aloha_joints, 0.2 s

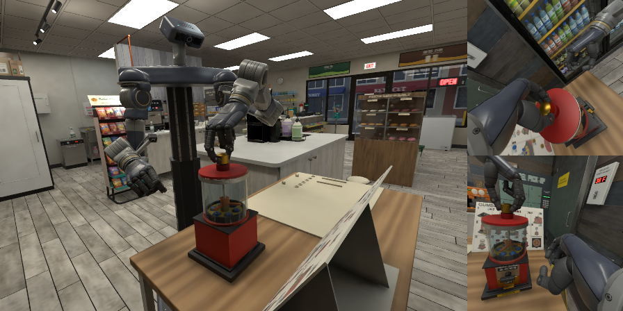R joints 56 9 -49 105 44 -52 -3, 536 -148 1086, 35 55 -76, 92 -6 38, 8, tips 17 31 106, 18 64 108, 7 43 74, -10 40 66, -21 39 59. L joints 11 77 -56 56 77 -77 -30, 613 -4 1190, 0 1 -100, -39 92 1, 23, tips 17 -27 124, 24 -64 125, 6 -66 126, -10 -42 56, -22 -41 51. Torso joints 748. Base. Camera 1130 -170 1314, -91 35 -22, 37 93 -4
[0.196, 1.349, -0.980, 0.981, 1.352, -1.350, -0.528, 0.24, 0.017, -0.027, 0.124, 0.024, -0.064, 0.125, 0.006, -0.066, 0.126, -0.010, -0.042, 0.056, -0.022, -0.041, 0.051, 0.981, 0.152, -0.853, 1.830, 0.772, -0.911, -0.051, 0.08, 0.017, 0.031, 0.106, 0.018, 0.064, 0.108, 0.007, 0.043, 0.074, -0.010, 0.040, 0.066, -0.021, 0.039, 0.059, 0.748, 0.000, 0.000, 0.000]

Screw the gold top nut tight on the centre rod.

[0.090, 1.415, -0.915, 0.690, 1.508, -1.510, -1.013, 0.08, 0.015, -0.038, 0.121, 0.023, -0.059, 0.124, 0.006, -0.059, 0.123, -0.010, -0.043, 0.056, -0.021, -0.041, 0.051, 0.981, 0.152, -0.854, 1.831, 0.771, -0.912, -0.051, 0.08, 0.018, 0.030, 0.106, 0.018, 0.064, 0.108, 0.007, 0.043, 0.074, -0.010, 0.040, 0.066, -0.021, 0.040, 0.059, 0.748, 0.000, 0.000, 0.000]
